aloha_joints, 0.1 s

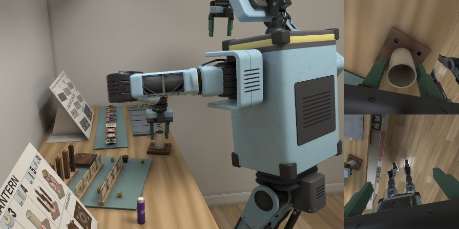R joints 134 23 -81 81 118 -115 67, 417 -113 491, 0 0 -100, 0 -100 0, 110. L joints 94 57 -100 119 77 -77 38, 385 258 66, 1 -1 -100, -43 -90 0, 53. Torso joints 500. Base. Camera -634 963 578, 76 -57 -31, -60 -80 1
[1.639, 0.989, -1.752, 2.069, 1.351, -1.337, 0.669, 0.48, 2.346, 0.400, -1.407, 1.413, 2.067, -2.000, 1.168, 1.00, 0.500, 0.000, 0.000, 0.000]

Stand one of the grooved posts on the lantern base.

[1.658, 0.990, -1.760, 2.074, 1.362, -1.339, 0.671, 0.48, 2.347, 0.400, -1.406, 1.413, 2.068, -2.001, 1.169, 1.00, 0.500, 0.000, 0.000, 0.000]
